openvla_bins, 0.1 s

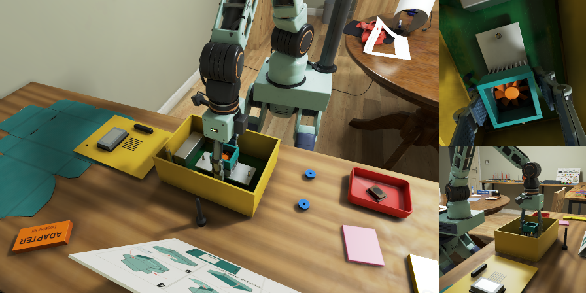R 16 44 658, 4 71 70, 44 -64 63, 67. Base. Camera 545, -4 -71 -71

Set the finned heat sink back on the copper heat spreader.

128 128 128 128 128 128 128 128 128 128
